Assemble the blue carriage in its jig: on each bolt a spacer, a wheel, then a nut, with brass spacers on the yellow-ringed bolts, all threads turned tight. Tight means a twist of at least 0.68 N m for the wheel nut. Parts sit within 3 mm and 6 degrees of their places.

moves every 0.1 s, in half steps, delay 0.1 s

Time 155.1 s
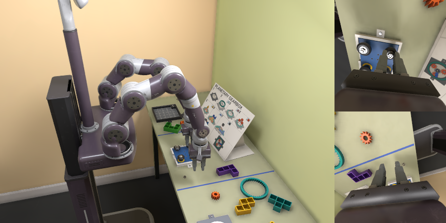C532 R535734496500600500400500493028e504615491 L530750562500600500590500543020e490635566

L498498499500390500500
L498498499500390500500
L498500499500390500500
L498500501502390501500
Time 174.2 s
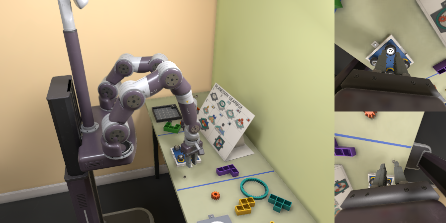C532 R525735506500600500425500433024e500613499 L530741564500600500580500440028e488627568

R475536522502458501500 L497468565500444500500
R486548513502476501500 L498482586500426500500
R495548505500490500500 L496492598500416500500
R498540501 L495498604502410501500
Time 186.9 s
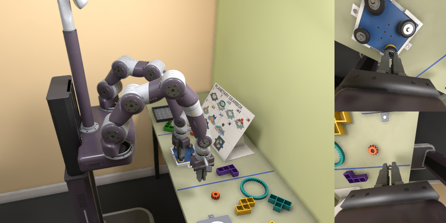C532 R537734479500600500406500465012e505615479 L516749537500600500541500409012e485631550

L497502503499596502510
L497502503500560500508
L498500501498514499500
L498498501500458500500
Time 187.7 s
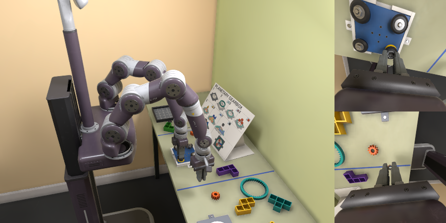C532 R537734479500600500406500465012e505615479 L516750538500600500549500413020e485631550

L498498499500390500500
L498498499500390500500
L498498501500392500500
L498498501500392500500
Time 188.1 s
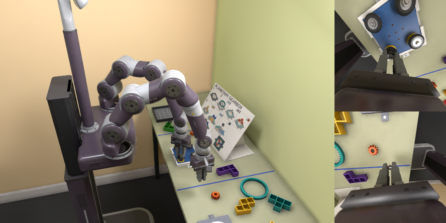C532 R537734479500600500406500465012e505615479 L517750538500600500597500477020e485631550

L499498502502390499500
L499498502502390499500
L498498501500392500500
L498498501500392500500
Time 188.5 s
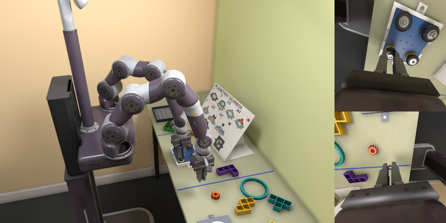C532 R537734479500600500406500465012e505615479 L517750538500600500583500556020e485631550

L499498502500390500500
L500498500501390498500
L498498499501390498500
L498498501500392500500
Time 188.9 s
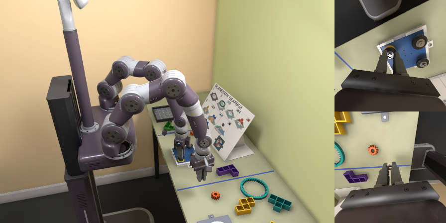C532 R537734479500600500406500465012e505615479 L517750538500600500515500599020e485631550

L498498501500392500500
L498498501501390498500
L498498501501390498500
L498498501500392500500
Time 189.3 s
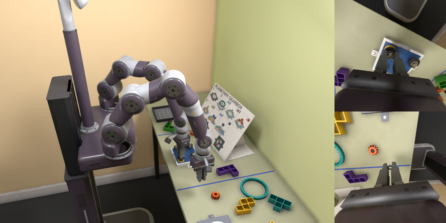C532 R537734479500600500406500465012e505615479 L517749538500600500437500578020e485631550

L499498502500392500500
L499498502501390498500
L498498501501390498500
L498498499500392500500
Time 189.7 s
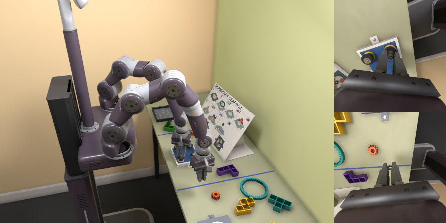C532 R537734479500600500406500465012e505615479 L517749538500600500400500506020e485631550

L498500499500398500500
L498500501500436500500
L498498501500478500500
hold
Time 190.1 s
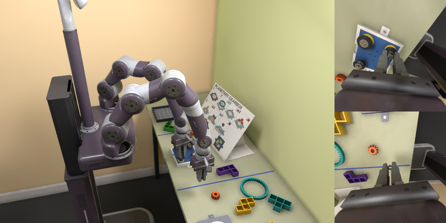C532 R537734479500600500406500465012e505615479 L517750538500600500414499450020e485631550

hold
L499498502501502498480
hold
L498498501500500500500
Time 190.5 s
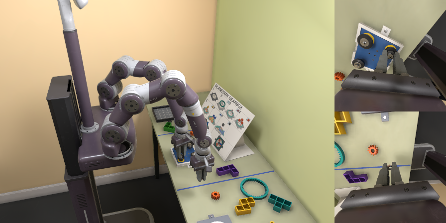C532 R537734479500600500406500465012e505615479 L517749538500600500414500450020e485631550

hold
hold
hold
hold
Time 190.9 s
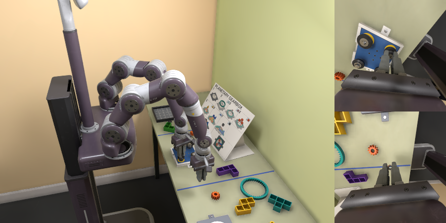C532 R537734479500600500406500465012e505615479 L517749538500600500414500450012e485631550

hold
L498500501500508500500
L498500501500546500500
L498500501500586500500
L498500501500606500500
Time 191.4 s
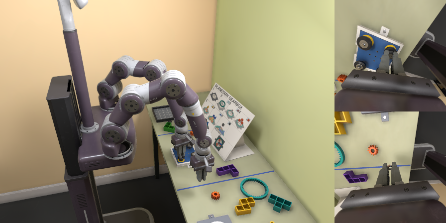C532 R537734479500600500406500465012e505615479 L517749538500600500404500472012e485631550

L498500501498610501500
L498500501498610501500
L498500501500608500500
L498500501500608500500
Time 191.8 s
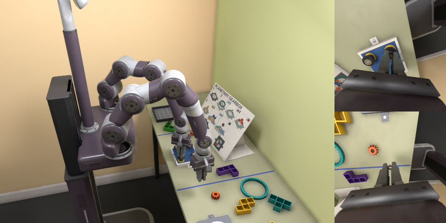C532 R537734479500600500406500465012e505615479 L517749538500600500414500551012e485631550

L498500501499610502500
L498500501499610502500
L498500501500610500500
L498500501500610500500
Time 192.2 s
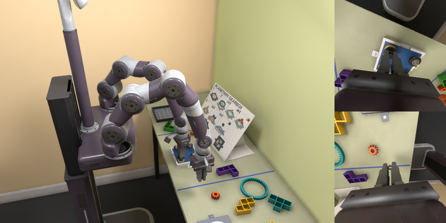C532 R537734479500600500406500465012e505615479 L517749538500600500480500598012e485631550

L498500501499610502500
L498500501499610502500
L498500501498610501500
L498500501498608499500
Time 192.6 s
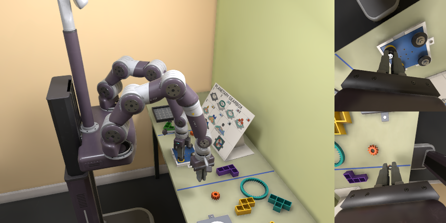C532 R537734479500600500406500465012e505615479 L517749538500600500559500581012e486631550

L498500501500608500500
L498500501500610500500
L498500501500610500500
L498500501499610502500
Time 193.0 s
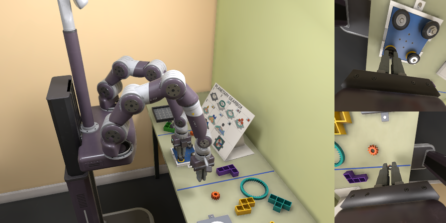C532 R537734479500600500406500465012e505615479 L517750538500600500599500512012e486631550

L498500501499610502500
L499500502498610499500
L499500502498610499500
L499500502500608500500
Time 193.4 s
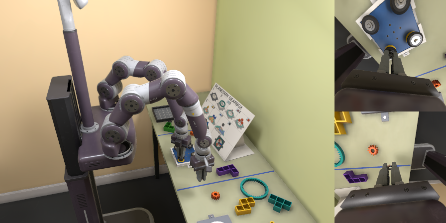C532 R537734479500600500406500465012e505615479 L517750538500600500575500434012e486631550

L498500501500608500500
L498500501499610502500
L498500501499604502510
L498500501498564499508
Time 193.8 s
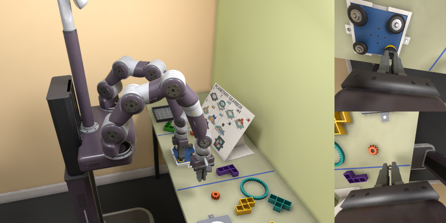C532 R537734479500600500406500465012e505615479 L517750538500600500503500400012e486631549

L499500502498522499500
hold
L498498501500492500500
L498498501500452500500
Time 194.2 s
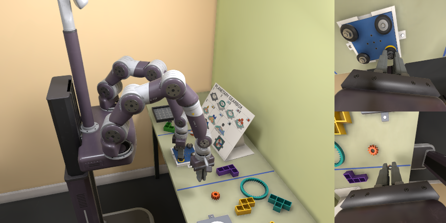C532 R537734479500600500406500465012e505615479 L517750538500600500485500401020e486631550

L498498499500412500500
L498498499502394501500
L498498501502390499500
L498498501501390498500
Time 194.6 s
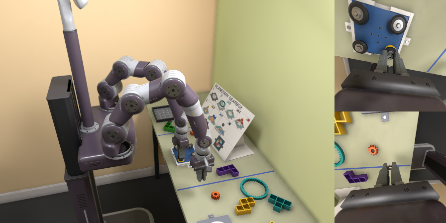C532 R537734479500600500406500465012e505615479 L517750538499600500547500412020e486631550

L498498501500390500500
L498498501500390500500
L499498502501390498500
L498498501502390499500
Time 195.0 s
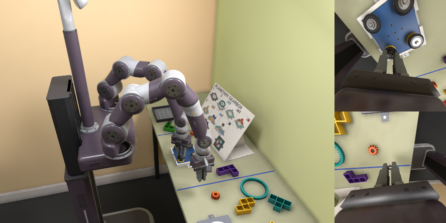C532 R537734479500600500406500465012e505615479 L517750538500600500597500476020e486631550

L498498501500390500500
L498498501500390500500
L498498501500390500500
L498500499500390500500
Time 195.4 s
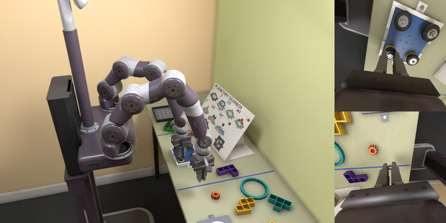C532 R537734479500600500406500465012e505615479 L517750538500600500583500556020e486631550

L498500501500390500500
L498498501500390500500
L498498501502390499500
L498498501502390499500
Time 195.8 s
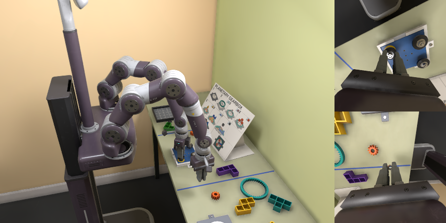C532 R537734479500600500406500465012e505615479 L517750538500600500514500599020e486631549

L498498501500392500500
L499498502500390500500
L499498502501390498500
L498498499501390498500
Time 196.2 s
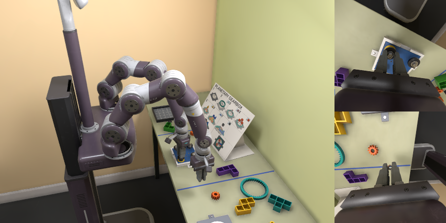C532 R537734479500600500406500465012e505615479 L517750538500600500437499577020e486631550

L498498501501390498500
L498498501501390498500
L498500501500390500500
L498500501500390500500
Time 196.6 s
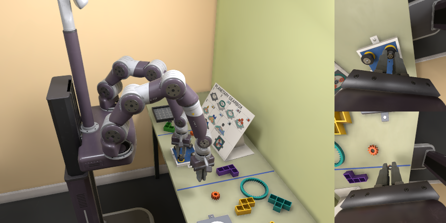C532 R537734479500600500406500465012e505615479 L517750538500600500400500505020e486631550

L498498501501398498500
L498498501501438498500
L498498501500478500500
hold
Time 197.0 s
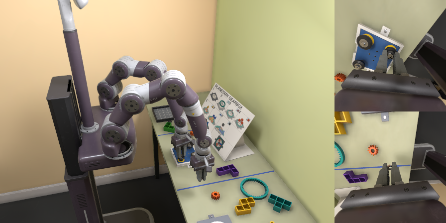C532 R537734479500600500406500465012e505615479 L517750538500600500414500449020e486631550

hold
L498498499500502500480
hold
L498498501
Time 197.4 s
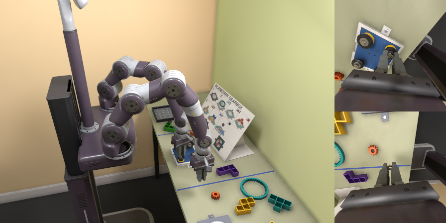C532 R537734479500600500406500465012e505615479 L517750538500600500414500449012e486631550

hold
L498498501500506500500
L498498501500546500500
L498498501498588499500
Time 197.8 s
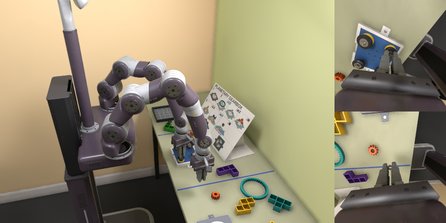C532 R537734479500600500406500465012e505615479 L517750538500600500408500462012e486631549

L498498501498606499500
L498498501500608500500
L498498501499610502500
L498498501498610501500
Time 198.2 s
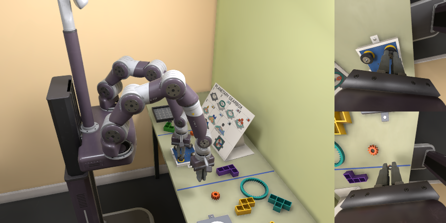C532 R537734479500600500406500465012e505615479 L517750538500600500409500541012e486631549

L498498501498610501500
L498498501500610500500
L498498501500610500500
L498498501499610502500
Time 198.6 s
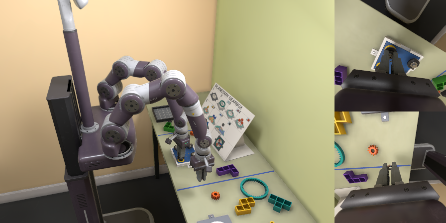C532 R537734479500600500406500465012e505615479 L517750538500600500469500595012e486631549

L498498501499610502500
L498498501499610502500
L498500501499610502500
L498500501498610501500
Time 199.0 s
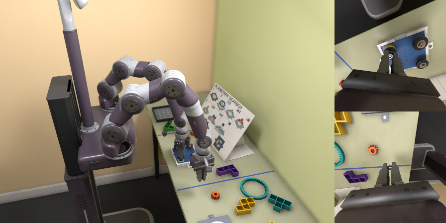C532 R537734479500600500406500465012e505615479 L517750538500600500549500587012e486631549

L498498501498610499500
L498498501500608500500
R498498501 L499500502500610500500
L499498502498610501500
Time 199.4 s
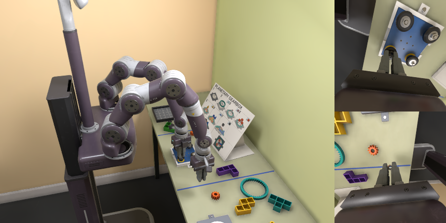C532 R537734479500600500406500465012e505615479 L517750538500600500598500522012e486631549

L498498501499610502500
L498500501500610500500
L498500501498610499500
L498498501499610502500
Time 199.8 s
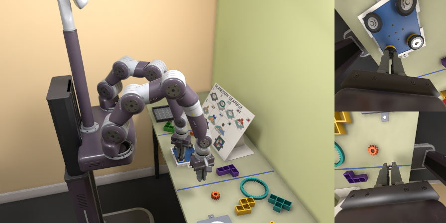C532 R537734479500600500406500465012e505615479 L517750538500600500582500443012e486631550

L498498501499610502500
L498500501499610502500
L498500501500610500500
L498498501500602500510
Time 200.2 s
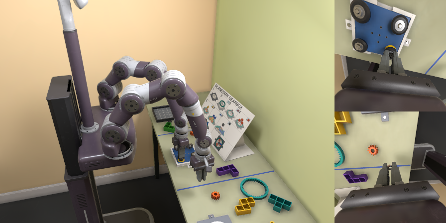C532 R537734479500600500406500465012e505615479 L517750538500600500513500401012e486631549

L498498501500564500508
hold
hold
L498500501498492499500
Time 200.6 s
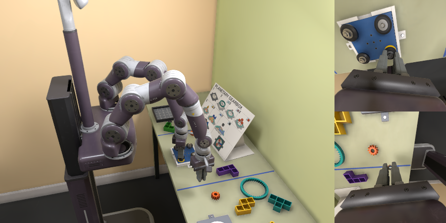C532 R537734479500600500406500465012e505615479 L517750538500600501484501401020e486631549

L498500501500454500500
L498498501500412500500
L499498502500394500500
L498498501500392500500
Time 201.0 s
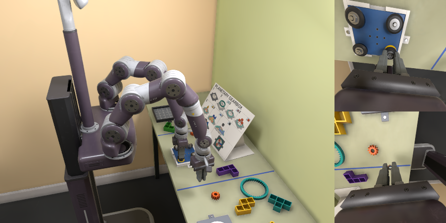C532 R537734479500600500406500465012e505615479 L517750538500600500538500407020e486631550

L498498501501392498500
L498498501502390499500
L498498501500390500500
L498498499500392500500
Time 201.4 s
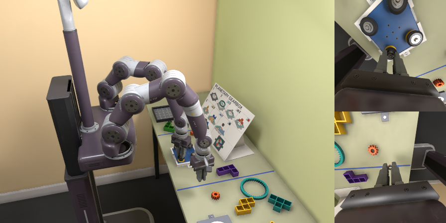C532 R537734479500600500406500465012e505615479 L517750538500600500594500465020e486631550

L498498501500392500500
L498498501500392500500
L498500501502390501500
L498500501502390501500
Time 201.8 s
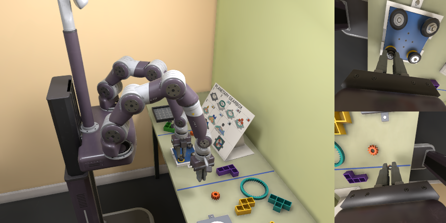C532 R537734479500600500406500465012e505615479 L517750538500600500589500545020e486631550

L498498501501392498500
L499498502501392498500
L498498501500392500500
L498498501500390500500
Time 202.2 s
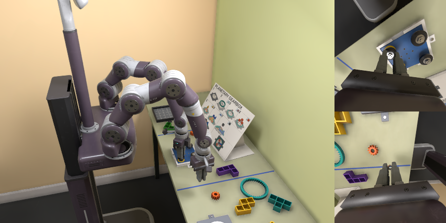C532 R537734479500600500406500465012e505615479 L517750538500600500528500596020e486631550

L498498501501390498500
L498498501501392498500
L498498499500392500500
L500498500500390500500
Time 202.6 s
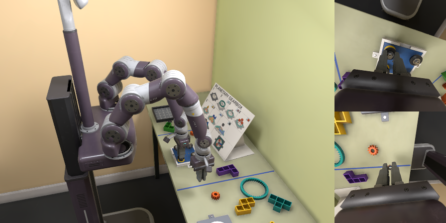C532 R537734479500600500406500465012e505615479 L517750538500600500448500585020e486631549

L499498502500390500500
L498498501501392498500
L498498501501392498500
L498500501500392500500
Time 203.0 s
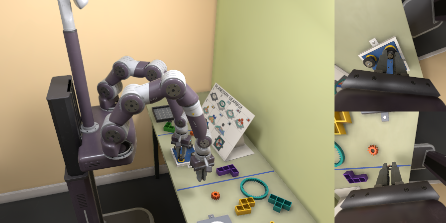C532 R537734479500600500406500465012e505615479 L517750538500600500402500520020e486631549

L498500501500390500500
L498498501500398500500
L498498501501438498500
L498498501501478498500
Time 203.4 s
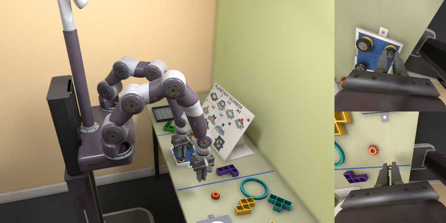C532 R537734479500600500406500465012e505615479 L517750538500600500411500454020e486631550

hold
hold
L498498501500500500480
hold
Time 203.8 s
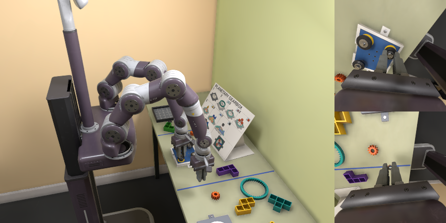C532 R537734479500600500406500465012e505615479 L517750538500600500412500452017e486631550

hold
hold
L498498501500508500500
L498498501500546500500
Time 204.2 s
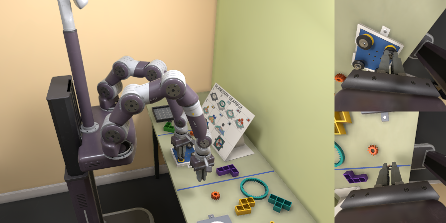C532 R537734479500600500406500465012e505615479 L517750538500600500411500454012e486631550

L498498499500588500500
L498498499499606502500
L498498501499608502500
L498498501498608501500
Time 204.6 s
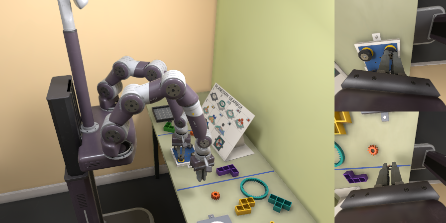C532 R537734479500600500406500465012e505615479 L517750538500600500403500525012e486631549

L498500501498608501500
L498500501500610500500
L498498501500610500500
L498498501499608502500
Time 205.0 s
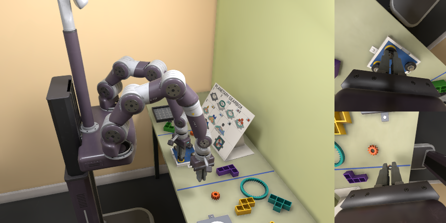C532 R537734479500600500406500465012e505615479 L517750538500600500453500588012e486631549

L497498503499608502500
L497498503499610502500
L498500501500610500500
R498498501 L498500501500608500500
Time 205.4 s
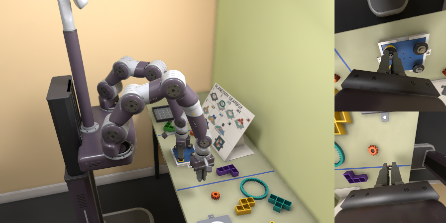C532 R537734479500600500406500465012e505615479 L517750538500600500533500594012e486631549

L498498501499608502500
L498498501499610502500
L497500503499610502500
L497500503498608499500
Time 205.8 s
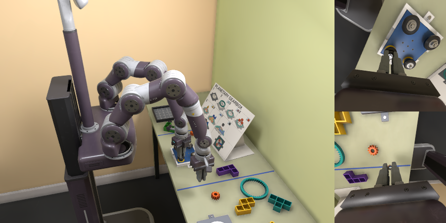C532 R537734479500600500406500465012e505615479 L517750538500600500592500540012e486631549

L497498503498608501500
L497498503499608502500
L497500503500608500500
L497500503500610500500
